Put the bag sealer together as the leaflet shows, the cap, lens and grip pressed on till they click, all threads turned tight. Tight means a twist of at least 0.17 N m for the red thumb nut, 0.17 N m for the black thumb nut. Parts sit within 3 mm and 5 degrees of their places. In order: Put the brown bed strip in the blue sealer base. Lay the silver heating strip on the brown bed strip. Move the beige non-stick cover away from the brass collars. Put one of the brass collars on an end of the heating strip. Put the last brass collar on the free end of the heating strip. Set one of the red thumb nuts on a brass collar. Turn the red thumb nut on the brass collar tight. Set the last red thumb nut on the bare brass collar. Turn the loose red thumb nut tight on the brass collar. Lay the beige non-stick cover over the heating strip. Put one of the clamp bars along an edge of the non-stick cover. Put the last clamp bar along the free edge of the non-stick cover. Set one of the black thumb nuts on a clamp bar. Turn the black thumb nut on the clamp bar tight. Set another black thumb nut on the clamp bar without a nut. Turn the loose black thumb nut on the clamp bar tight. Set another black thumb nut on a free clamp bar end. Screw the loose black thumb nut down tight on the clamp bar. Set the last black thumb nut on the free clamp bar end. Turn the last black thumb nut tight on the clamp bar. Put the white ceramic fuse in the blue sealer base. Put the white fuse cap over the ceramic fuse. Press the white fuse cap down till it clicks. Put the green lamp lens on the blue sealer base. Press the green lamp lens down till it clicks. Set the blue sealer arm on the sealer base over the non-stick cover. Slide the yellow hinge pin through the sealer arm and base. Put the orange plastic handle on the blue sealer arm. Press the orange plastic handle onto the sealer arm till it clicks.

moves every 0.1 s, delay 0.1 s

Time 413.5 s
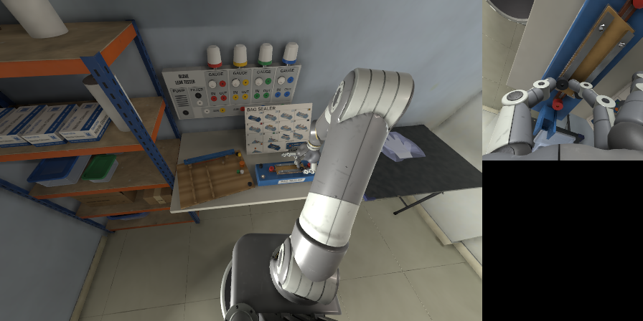C552 R584683382500600501441500581020t500477676i530624658m500520678r470624657e559542319

Rt500529486i500493506m500456474r500493506
Rt500525488i500492506m500461478r500492506
Rt500525489i500492506m500463480r500492506
Rt500523490i500492506m500465482r500492506
Ri500492505m500466483r500492505
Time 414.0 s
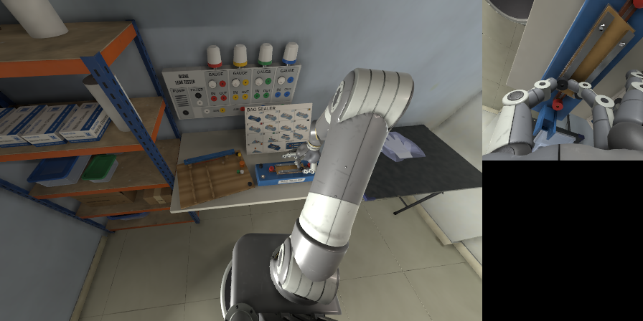C552 R584684382500600501442499581016t500478675i530613666m500518677r470614665e559542320

Rt500522491i500492505r500492505
Rt500521491i500492505m500467484r500492505
Ri500492505m500468484r500492505
Ri500493504r500492505
hold
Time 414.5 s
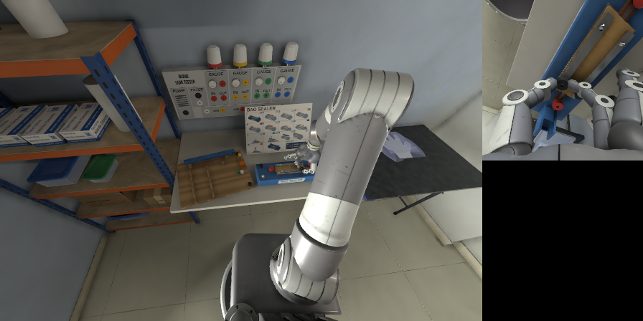C552 R584684382500600501442499581016t500478675i530601674m500518677r470602673e559542319

R500499500500501500500
R500499500500503500500
R500499500500504500500
R500499500500504500500
R500499500499503500500
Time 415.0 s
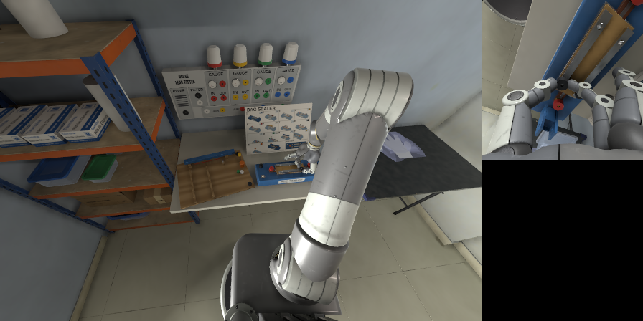C552 R584683382500600501445499584016t500478675i530598675m500518677r470598676e559542320

R500499500499502500500t500520492i500499500m500469485r500501499
R500499500500501500500
Ri500498500r500500499
Ri500497501r500498501
Rt500511497i500499500m500484494r500499500
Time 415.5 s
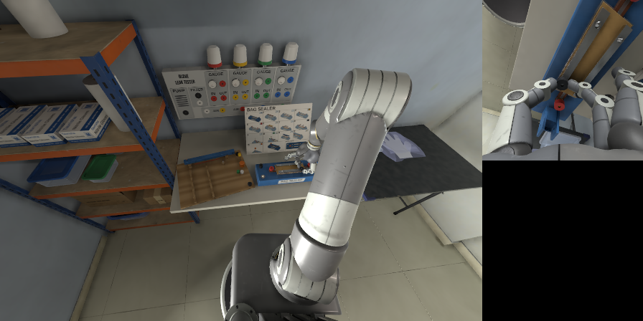C552 R584683382500600500447500585017t500478675i530595676m500518677r470597675e558542320

Rt500501500i500502500m500499500r500501500
Rt500499500m500501500
Rt500498500i500501500m500502500r500501500
Rt500496499m500503499
Rt500492500i500507496m500509500r500507496
Rt500491500i500516491m500510500r500515491
Rt500494500i500520487r500516490
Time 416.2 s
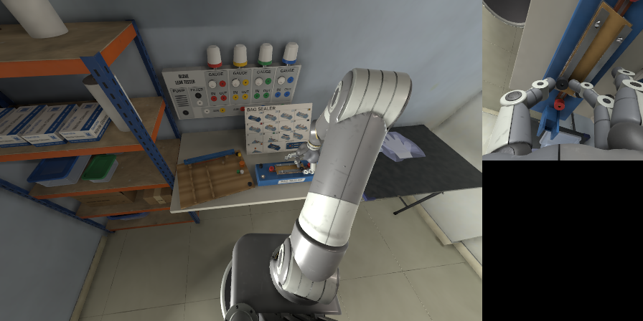C552 R584683382500600500447500585029t500472676i530601674m500524677r470602673e558542320

Ri500517487m500508501r500515490
Rm500508501r500512490
Ri500508494m500509501r500509492
Ri500505496m500509501
Rm500509502
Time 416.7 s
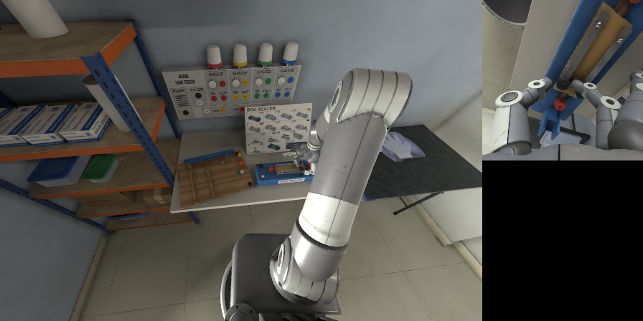C552 R584683382500600500447500585037t500467676i530623658m500528677r470622659e558542320

Ri500501499m500509502r500502499
R500501502m500510502
Rm500510502
hold
hold
R500497502m500511503
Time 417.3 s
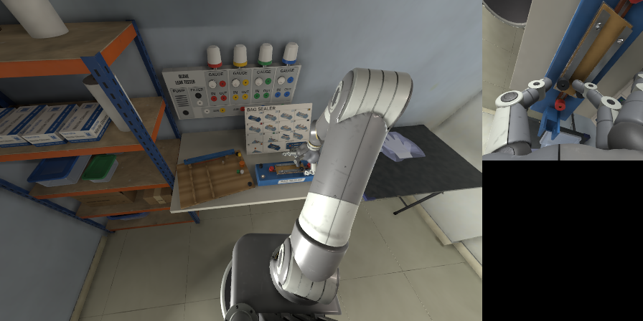C552 R584683382500600500447499585038t500467675i530625657m500529677r470625657e558542320

R499493502
R497487501500497500500m500510502
R494482500500493500500t500503500m500499500
R487479497500486500500t500507498i500498502m500482495r500499501
R479480496500479500500t500520493i500494505m500461486r500496504
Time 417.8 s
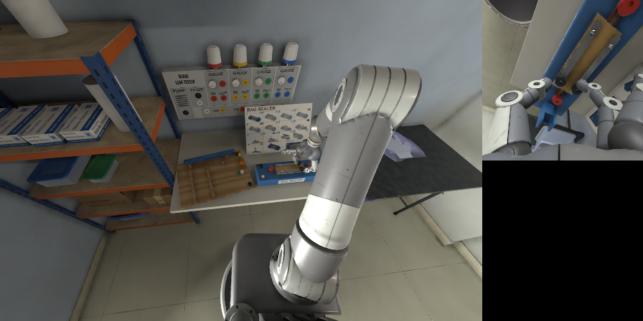C552 R581675382500600501437499578039t500470675i530624657m500532679r470625657e556538314

R470485494500473500500t500500501i500501500m500497499r500500499
R464490493500468500500t500496502m500508503r500501499
R460495493500465499500
R458498492500465499500
R457500492499465500500
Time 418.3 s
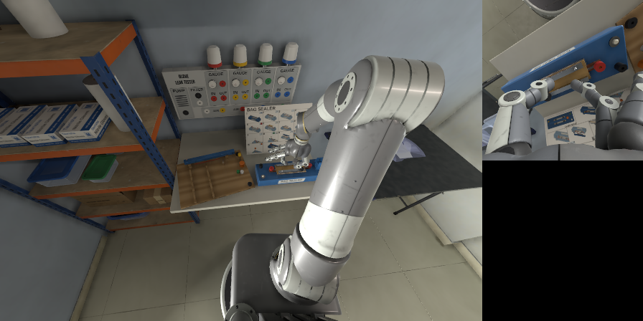C552 R561670378500600501404500527032t500471675i530624657m500527678r470625657e552532307

R457500492499464500500
R457501492500465500500
R457501492500465501500
R459504492500465501500
R461509493500465500500
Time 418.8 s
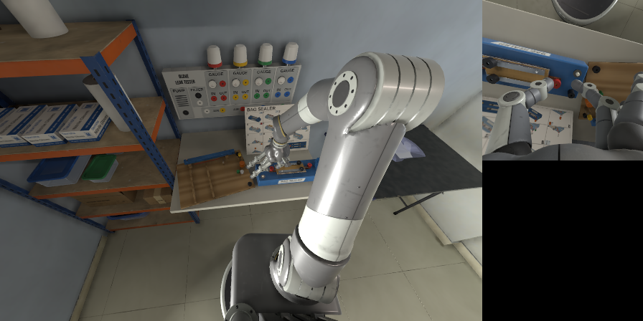C552 R537671373500600501409500458033t500471676i530625657m500527678r470625657e548531305

R463516494500465500500
R466521494500465500500
R469526494500466500500
R472528494500468500500
R477526496500474501500
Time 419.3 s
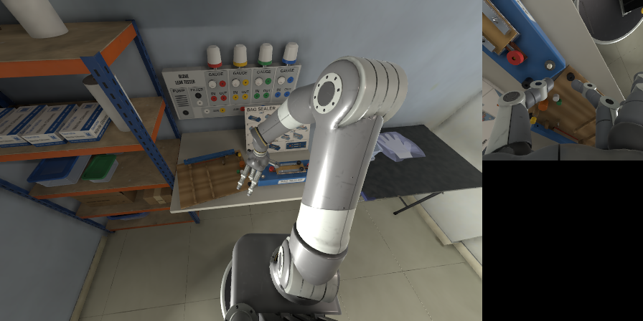C552 R518684369500600500455501411033t500471676i530625657m500527678r470625657e545536315

R483522497500480501500e493512517
R490515498500487500500e493508511
R495509499500494500500
R498504499
hold
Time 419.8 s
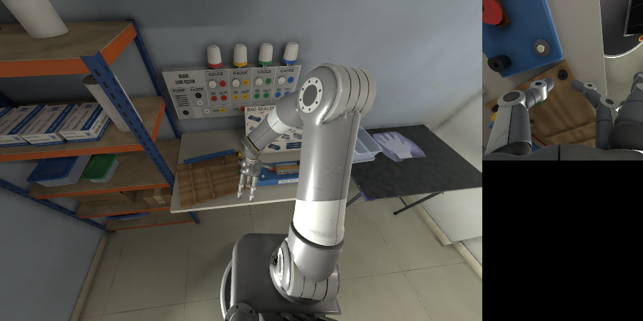C552 R513691368500600500476500403033t500471676i530625657m500527678r470625657e543541321

hold
R500503500
R500507500
R500513500
R500516499
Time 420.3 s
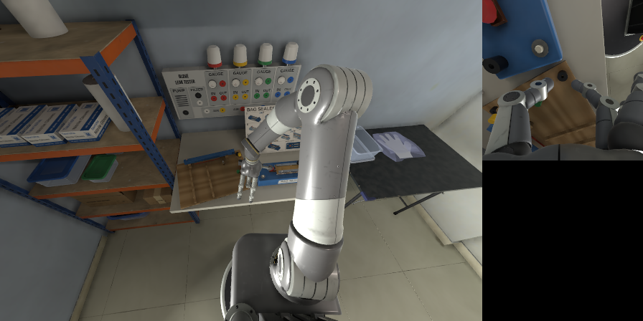C552 R513694368500600500476500403033t500471676i530625657m500527678r470625657e542542323

R500516499
R500514500
R500510500
R499505500
hold
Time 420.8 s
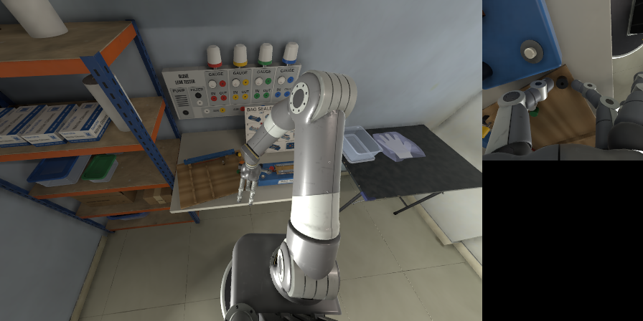C552 R513701368500600500476500403033t500471675i530625657m500527678r470625657e541546327

hold
hold
Rt500504500m500496500
hold
Rm500496500
Rt500504500m500496500
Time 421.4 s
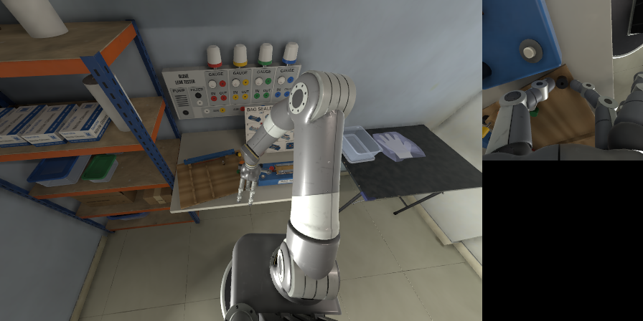C552 R513701368500600500476500403026t500474675i530625657m500524678r470625657e541546327

Rt500504500m500496500
Rt500504500
Rt500502500i500499501m500497499r500499501
Rt500504498i500494505m500492497r500495504
Rt500506498i500493506m500489496r500493506
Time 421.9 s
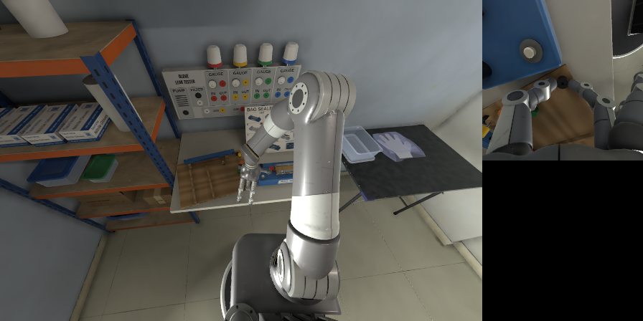C552 R513701368500600500476500403020t500477676i530623658m500520677r470623658e541546327

Ri500492506r500493506
Rt500507498i500492506r500492506
Ri500492506r500492506
Ri500492505r500492506
Ri500492505r500492505
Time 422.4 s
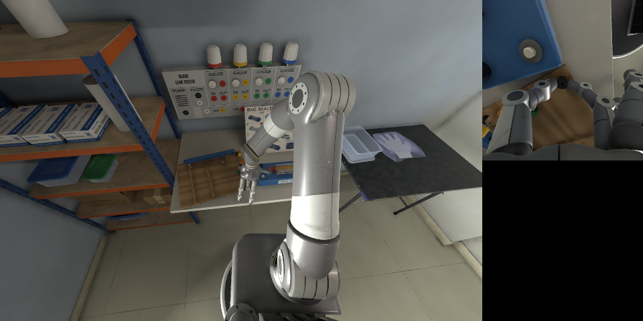C552 R513701368500600500476500403018t500477675i530611668m500519677r470612667e541546327

Ri500492505r500492505
Ri500492505
Ri500492505r500494503
R501499500i500493504
R501495500r500495502
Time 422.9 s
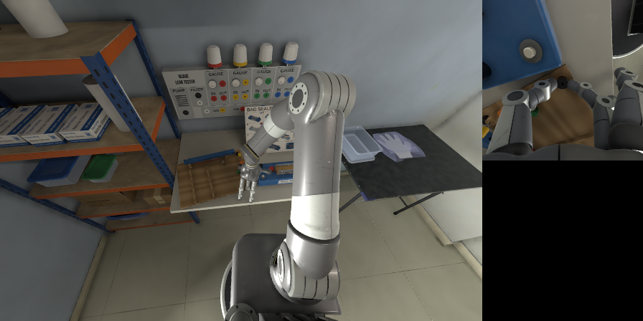C552 R513701368500600500476500403018t500477675i530599675m500519677r470601673e541546327

R500488500r500495502
R501482500
R504475502500501500500i500499500r500496502
R509468504500502500500
R515464507500502500500
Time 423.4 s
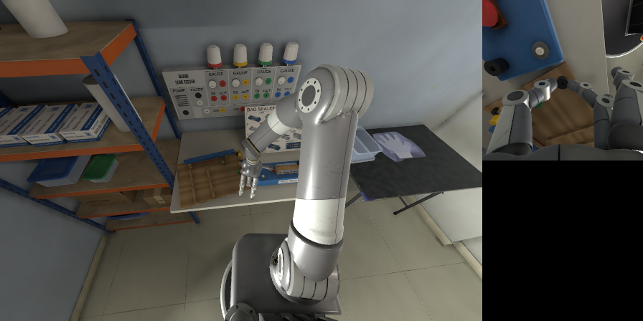C552 R515689369500600501474501403018t500477675i530596676m500519677r470595676e544539319

R521462510500503500500i500498500
R528465514500504500500
R533471516499504500500
R538479519499504500500
R542488521500505500500
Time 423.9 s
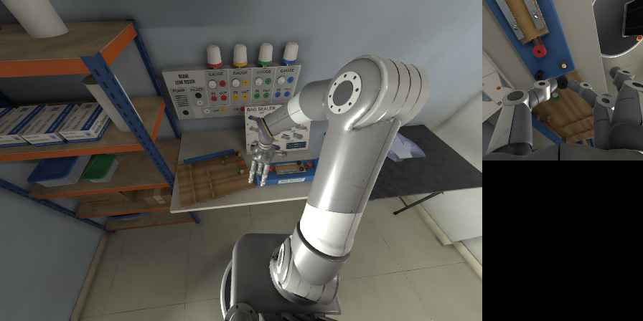C552 R531672377500600500468500405018t500477675i530594676m500519677r470594677e553534309

R544496521500505500500
R544503521500504500500
R539508519500504499500
R531511515500503499500
R520511510501502500500
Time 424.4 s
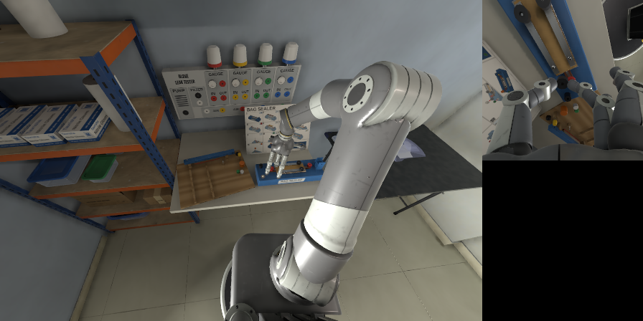C552 R553673388500600500460500408018t500477675i530594676m500519677r470594677e562539314

R511510505
R504506502
R501502501
hold
R500500500
hold
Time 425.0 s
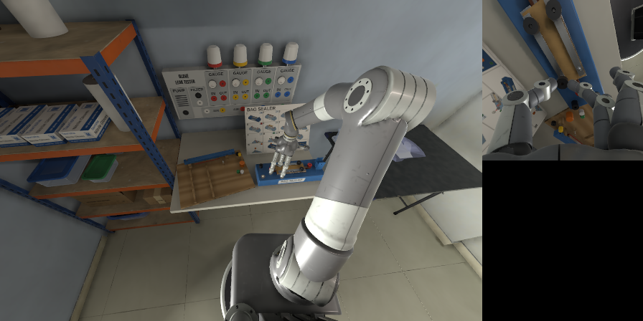C552 R556676390500600501459501409018t500477675i530594676m500519677r470594677e564541316

R500501500
R500503500500498499500
R500506501499496499500
R500508501499495500500
R500508501500496500500e499504506
R500507500
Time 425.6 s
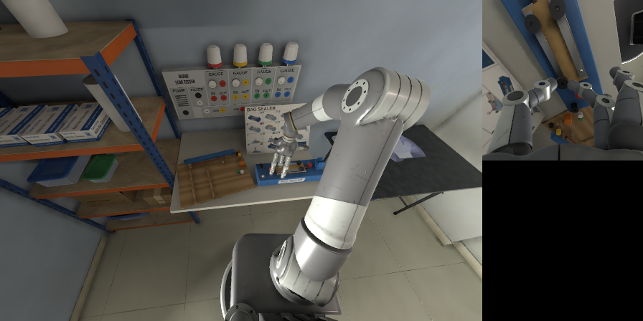C552 R556679390500600500465500406018t500477675i530594676m500519677r470594677e564542319

R499505500
R500503500500500500500
R501502500
hold
hold
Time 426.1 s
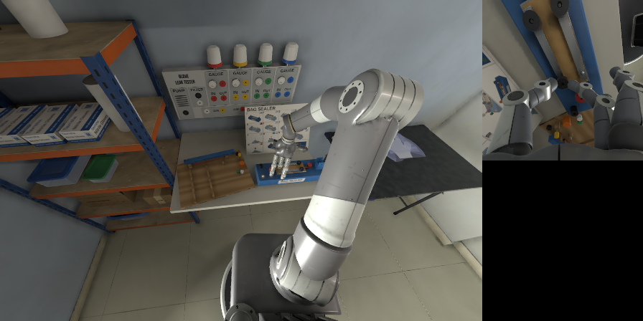C552 R556681390501600500466500406020t500477675i530594676m500521678r470594677e564543320

Rt500503499m500495499
Rt500499500m500499500
Rt500498500m500501500
Rt500497500m500503500
hold
R500500500t500498500i500502499r500502499
Rt500498500i500513494m500501500r500513494
Ri500517491m500501500r500517491
Ri500520488m500501500r500516490
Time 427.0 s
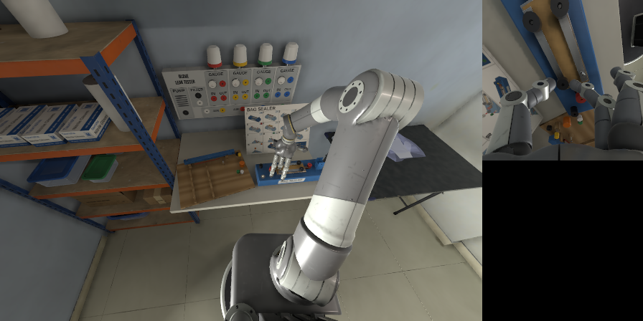C552 R556682390501600500466500406026t500474675i530601673m500523678r470602673e564543320

Ri500518488m500501500r500512491
Rt500504500i500515489m500496500r500515488
hold
Ri500503497
Rt500501500m500497499r500502499
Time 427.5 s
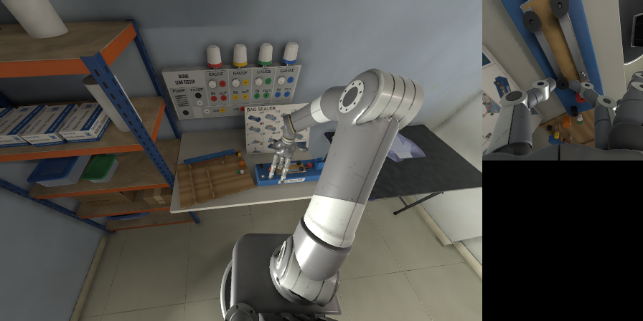C552 R556682390501600500466500406022t500476675i530624657m500522678r470623658e564543320

Rt500505498i500497502m500489496r500496504
Rt500511496i500493506m500482493r500493506
R500500500500503500500t500512495i500492506m500480492r500493506
R500501500500508500500t500513495i500492506m500480492r500492506
R500501500500521500500i500492506r500492506
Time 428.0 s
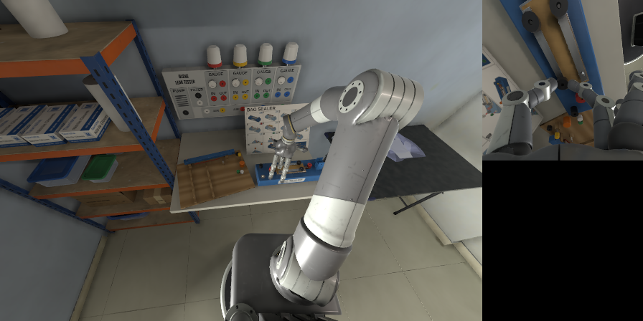C552 R556682390500600500462500407018t500478675i530617663m500519677r470618663e563543320

R500500500500538500500t500512496i500492505r500492506
R500500500500549500500i500492505r500492505
R500501501500552500500i500492505r500493505
R500500501500551500500i500492505r500495503
R501500500500551500500i500492505r500496502
